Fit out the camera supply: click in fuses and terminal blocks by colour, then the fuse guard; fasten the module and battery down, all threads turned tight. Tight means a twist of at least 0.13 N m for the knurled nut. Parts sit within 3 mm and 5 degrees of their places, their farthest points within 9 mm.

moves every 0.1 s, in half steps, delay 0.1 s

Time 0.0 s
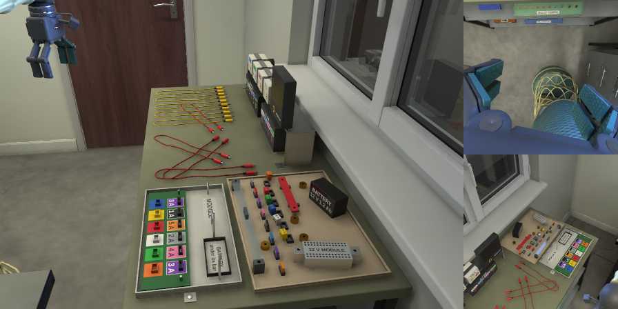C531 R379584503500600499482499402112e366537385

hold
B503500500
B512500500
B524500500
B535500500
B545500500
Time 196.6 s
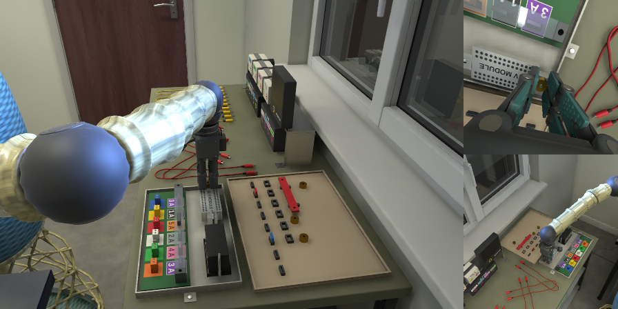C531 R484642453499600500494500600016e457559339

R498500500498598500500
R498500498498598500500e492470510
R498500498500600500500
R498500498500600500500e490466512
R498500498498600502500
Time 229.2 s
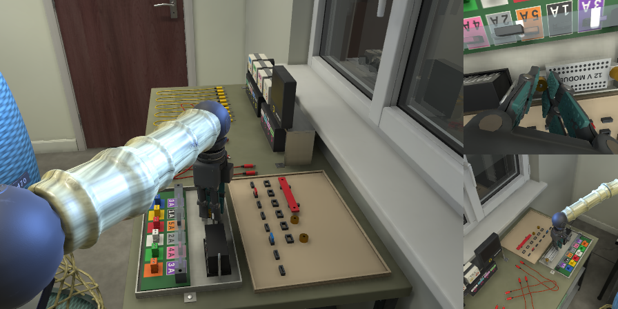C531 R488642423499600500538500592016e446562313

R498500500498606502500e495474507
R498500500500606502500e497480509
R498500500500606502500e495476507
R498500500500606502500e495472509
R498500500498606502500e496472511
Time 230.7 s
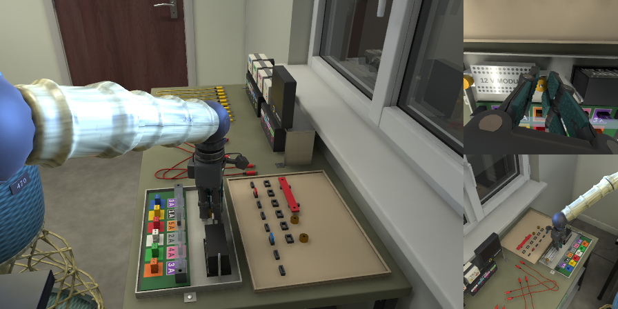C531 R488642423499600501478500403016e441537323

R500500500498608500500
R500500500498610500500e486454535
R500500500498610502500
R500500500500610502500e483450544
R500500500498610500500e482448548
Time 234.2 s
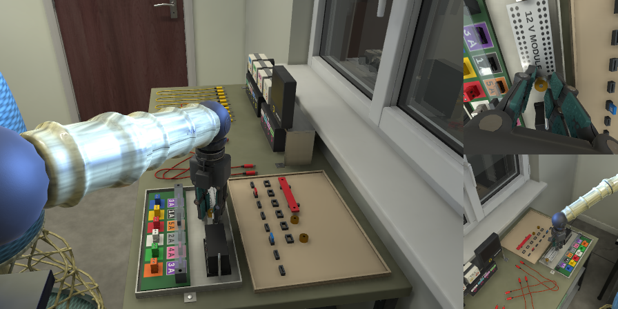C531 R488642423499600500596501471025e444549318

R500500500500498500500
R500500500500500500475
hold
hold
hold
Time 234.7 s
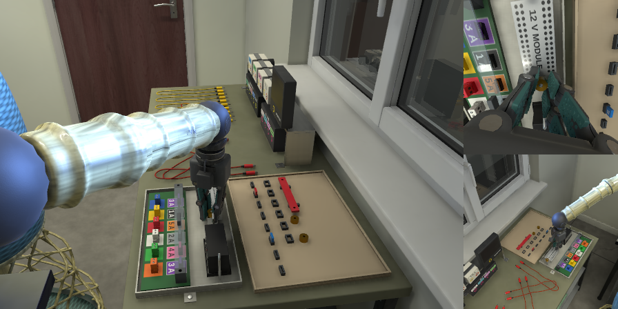C531 R488642423499600500596501473016e444549318

R498500502500502500500
R498500502500520500500e500498500
R498500502500544500500
R500500502500570500500e495480509
R500500502500588500500e494474511
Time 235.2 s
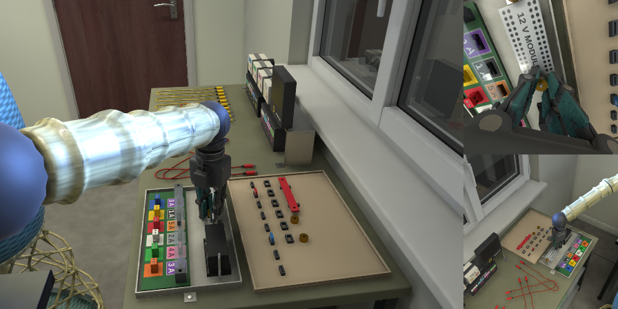C531 R488642423499600500588501452016e444547318

R500500502500596500500e492468514
R500500502498600500500e493466517
R500500502498600500500
R500500500500598500500e490462522
R500500500500598500500e490464522
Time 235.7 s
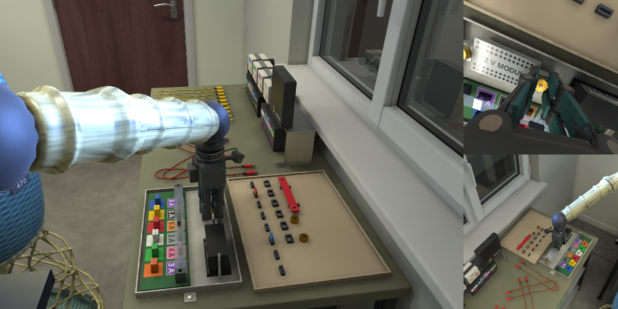C531 R488643423499600500516500401016e442539323

R500500500500598500500e490462524
R500500500498600500500
R500500500498600500500e487456533
R500500500498602500500
R500500500500600500500e486456537
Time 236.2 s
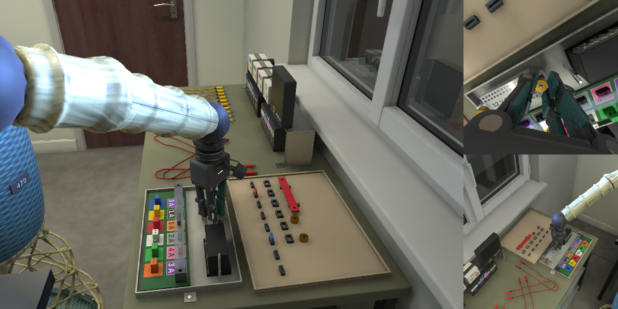C531 R488643423499600500432499427017e439528330

R498500500500586500500
R500500500500566500500e489472528
R500500500500540500500
hold
hold
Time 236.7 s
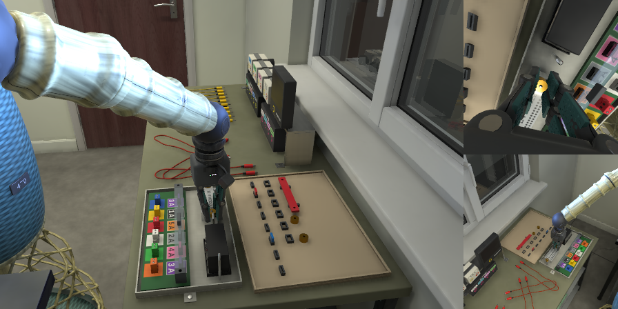C531 R488643423499600500403500474015e436520337

R500500500500506500512
hold
hold
R498500502
R498498502
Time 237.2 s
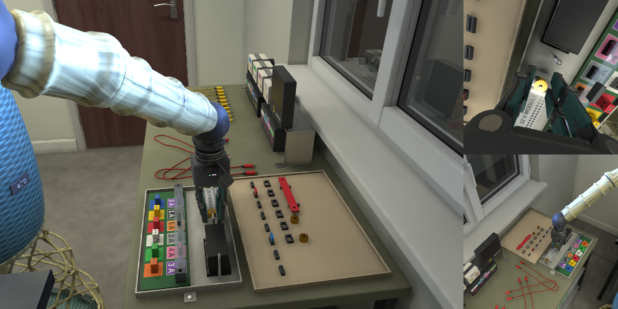C531 R488643423499600500403499477028e435519337

R500480500
R502456502500496500500e488488490
R518442509500468500500e497504484
R536444520500434500504e513526483
R552464527500412502500e531548490
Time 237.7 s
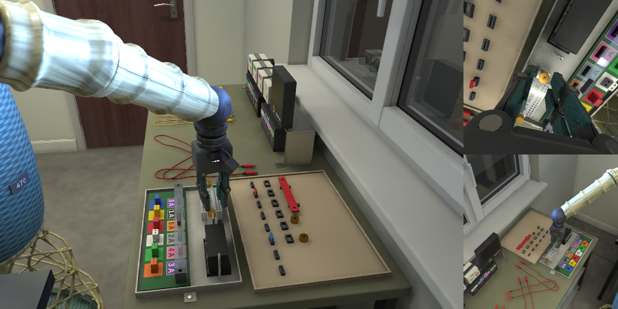C531 R491633424500600500408500461028e434518335

R556482529500402500506e542560499
R556496531500400500500e546564506
R556498531500400500500e545562512
R556500531500400498500e541560515
R556502529502402498504e538558518
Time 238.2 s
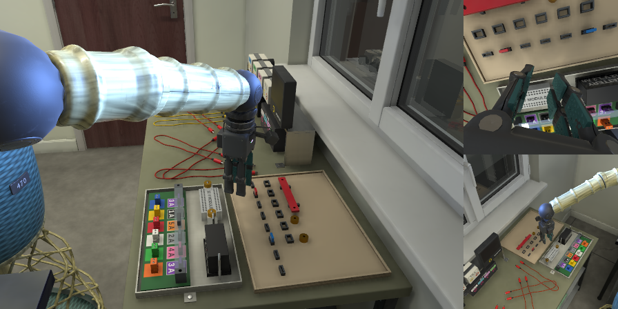C531 R506629432498600500474499403034e444533335

R554502529502404500500e535554524
R554500529500404500500e531550527
R554500529500404498503e530548531
R554502529502404498505e528548532
R552502527502404498500e526544534
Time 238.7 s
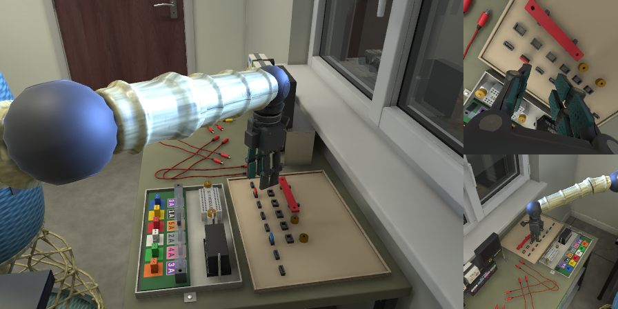C531 R521629440498600500560501420043e454548342

R552502527500406498500e525542538
R552508529500406498500e523544541
R552518529502406498500e524546546
R545528525502418498500e519542539
R529540515500448498503e515540526
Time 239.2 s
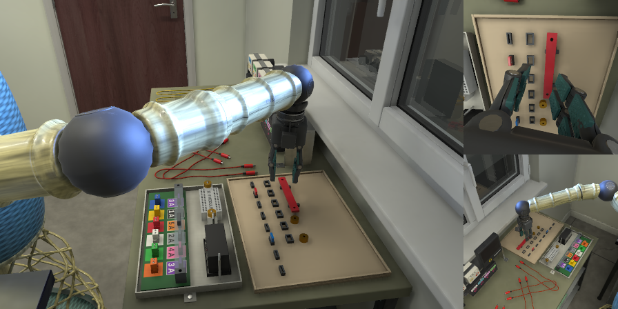C531 R535632447498600500600502495043e461560353

R512540508500476498500e508526511
R502524502500492498500e502512500
Re500500498
hold
hold
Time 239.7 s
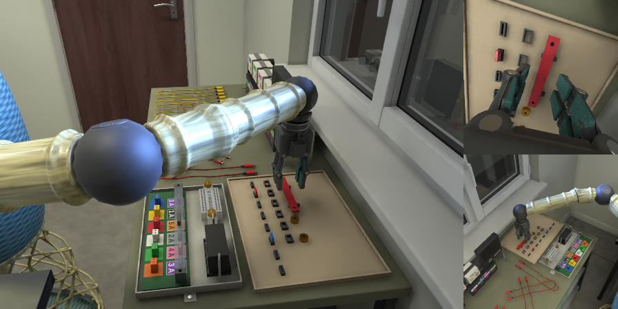C531 R538638449499600499599501513046e463566357

hold
hold
R502514500500500500484
R502530502
R502536502
R500530500
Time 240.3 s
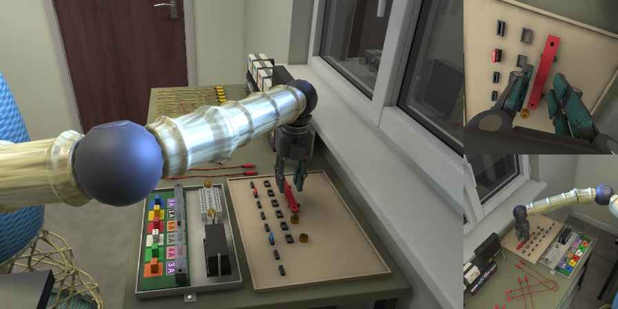C531 R538641449499600499599501513030e463568357

R500520500
R500512500
R500506500e501512496
R498504500e501510496
hold
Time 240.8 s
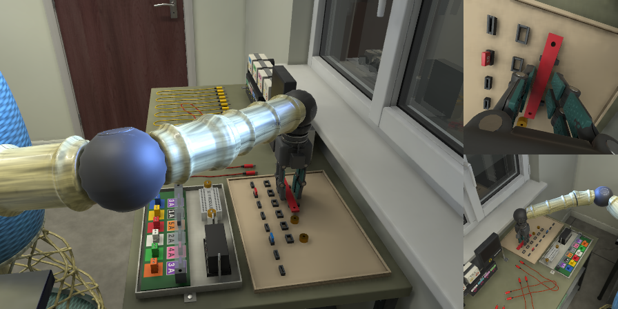C531 R538647449499600499599501513030e464570357

hold
R500498500500500500470
hold
R500500500
hold
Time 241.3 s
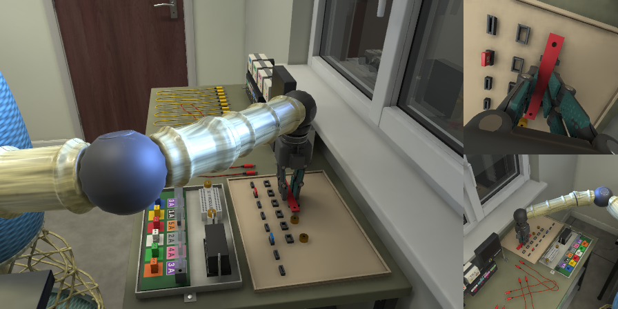C531 R538647449499600499599501513019e464571357

hold
hold
R500476500
R498450498
R490424490e489462486
R477418476e484458466
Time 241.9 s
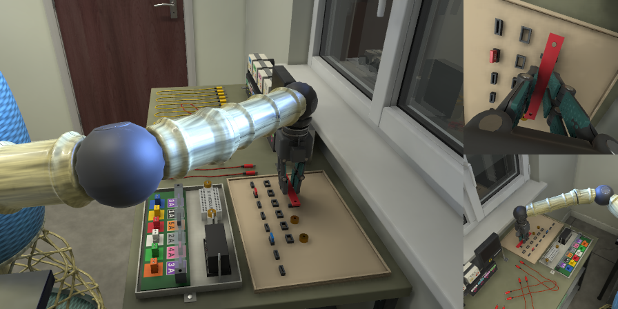C531 R538640449499600499599501513019e463567357

R456436449e476458433
R436466428e469468406
R428490415e463478393
R426500414e459486394
R426502414e456488398
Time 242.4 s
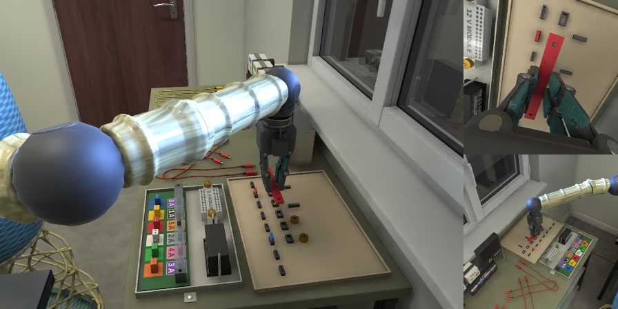C531 R523629432500600500599500513019e456558337

R426502414e452490401
R426502414e448492403
R426502414e444496404
R426502416e441498407
R429502419e440500415
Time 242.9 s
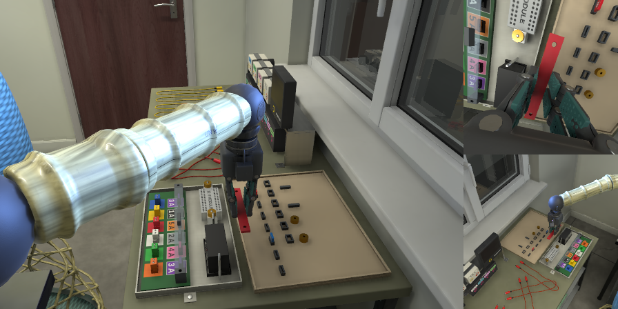C531 R503629409500600500599500513019e442555310

R441502433e450500434
R459502452e461500452
R479502475
hold
hold
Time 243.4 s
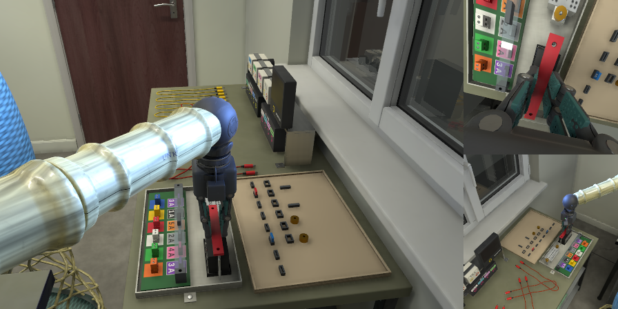C531 R492629396499600500599501513019e430555295

hold
R500506502
R501510504
R501512504500498500500
R500510502
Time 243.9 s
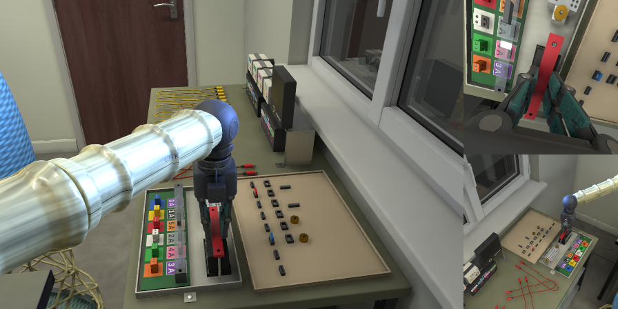C531 R492631396499600500599501513019e430555295

R500510500
R500508500
hold
hold
hold
R500510500
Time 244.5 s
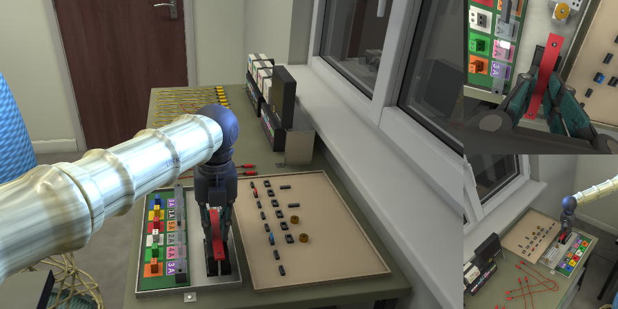C531 R492633396499600500599501514019e431556295

R500520500
R500520500e506516499
R500512502
hold
hold
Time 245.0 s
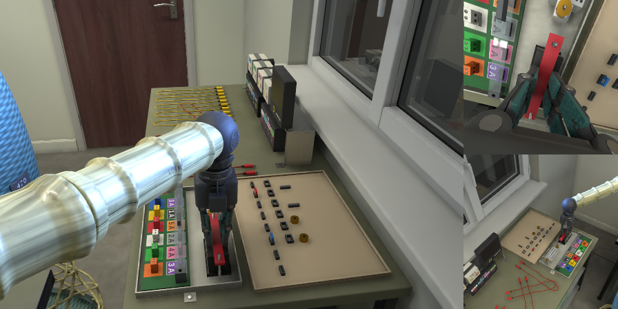C531 R492636396499600500599501514019e432558295

R500504500500500500511
hold
hold
hold
R500502502
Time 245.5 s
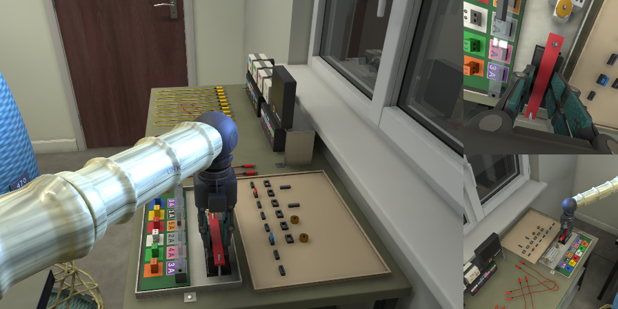C531 R492636396499600500599501514030e432558295

R500486502
R509470503
R539464511500500500503
R571470520500500500505e532496541
R590486525e544508553
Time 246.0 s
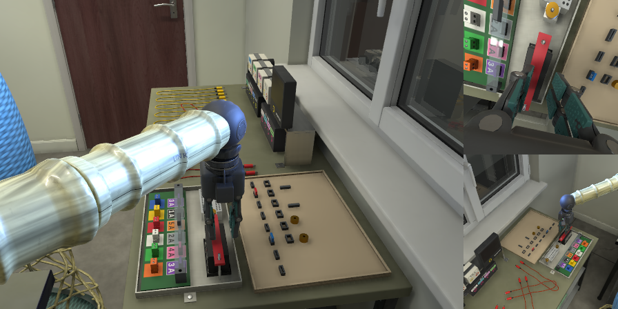C531 R498630398499600500599501514035e433556297

R596496524500502500503e545510557
R596498524e545510561
R596500526500500498503e543512561
R596502526e544514565
R594506524e542518568
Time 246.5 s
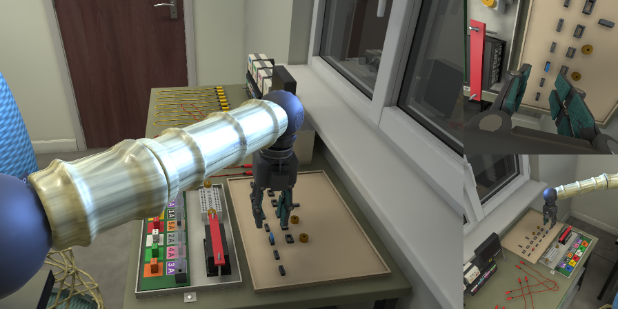C531 R523629404498600500599502513041e445558313

R587520523500500498503e540524566
R577534521e535528559
R547542512e522526535
R517542503e510524508
R502524500
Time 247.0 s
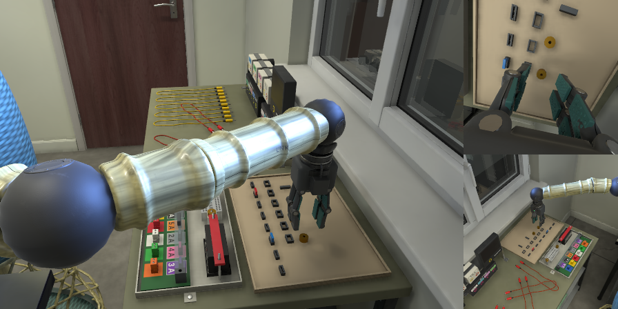C531 R542637409498600500599502513044e454565328

R500508500
R500500502
hold
R500500500500502500484
hold
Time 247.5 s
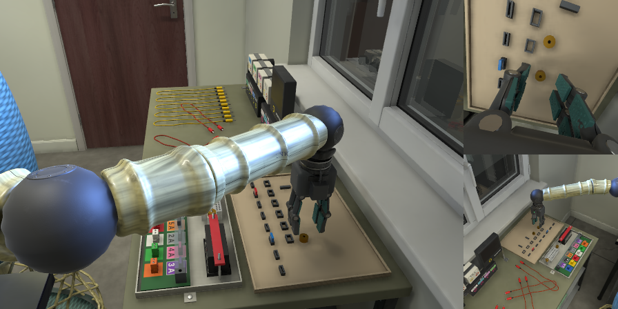C531 R542639409499600500599501513044e455567328

R500500500500500500500
hold
R500502500
R498514502
R498528502
R498534502
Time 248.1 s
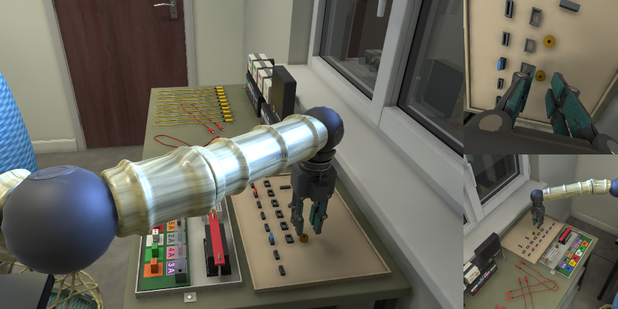C531 R542640409499600500599501513028e455567328

R500532500
R500522500e502514498
R500510500e502512498
R500506500
R500506500
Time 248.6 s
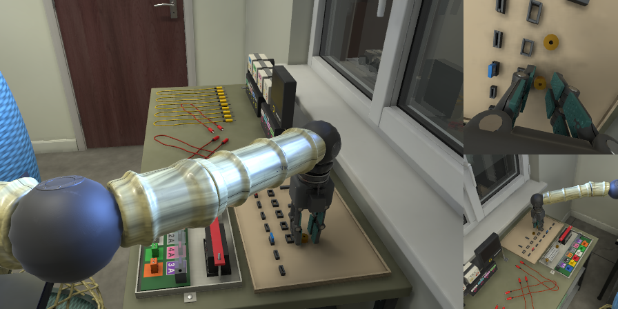C531 R542647409499600500599501513028e456570328

hold
R500504500
hold
hold
R498502500500500500471
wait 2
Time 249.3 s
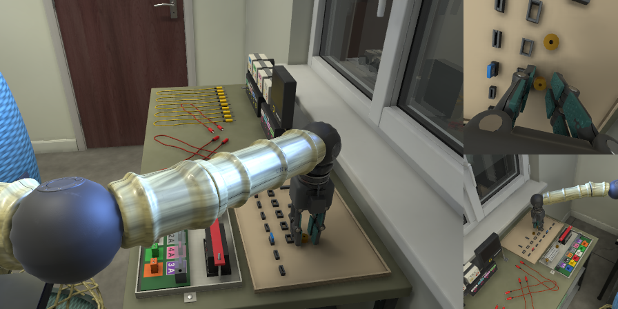C531 R542647409498600500599502513026e456571328

hold
hold
hold
R502478500
R498454500500498500500
R486424502500484500500e488466492
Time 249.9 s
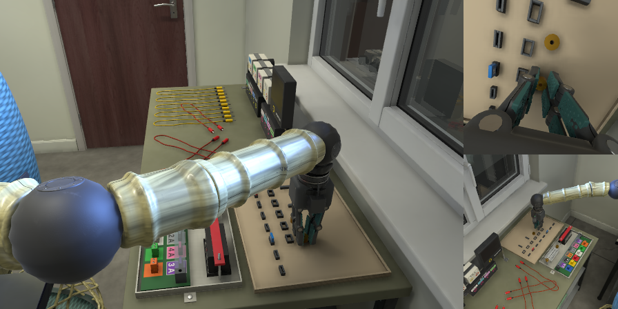C531 R542646409499600500599501513016e456570328

R470416503500466500500e485468482
R450434503500438500500e478474467
R427466503500414500500e476486456
R419484504500402500500e475498450
R418494504500400502500e478506453
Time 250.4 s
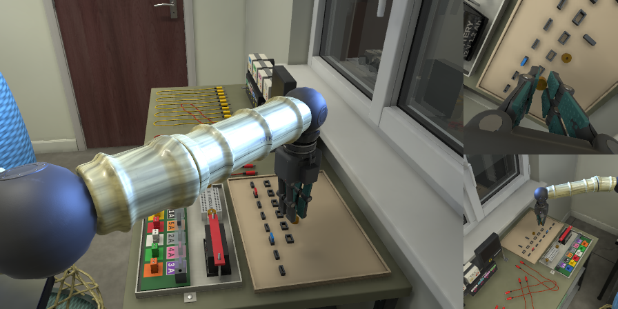C531 R531629409500600499584501554016e451562321

R418498504500398502500e480512457
R418500504500398502500e481512459
R416498505500400502500e481510463
R416498505500400502500e482512467
R418498504500400502500e482514467
